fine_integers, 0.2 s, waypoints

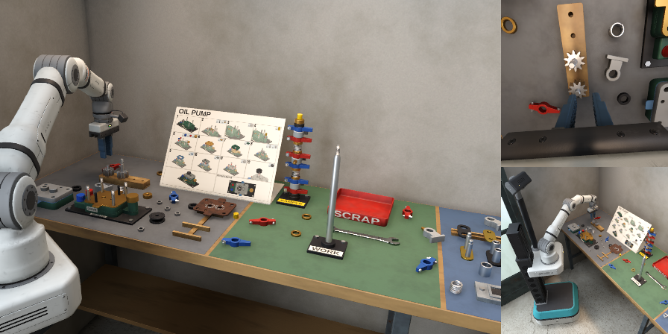R 512 537 913, -1 0 -100, -87 -50 1, 24. Base. Camera -112 -967 1459, 62 70 -35, 76 -65 3
51195,53698,91290,27185,-15694,-136,2445,0,0,0

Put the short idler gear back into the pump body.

52058,55221,89884,27151,-15796,-64,2445,1,0,0
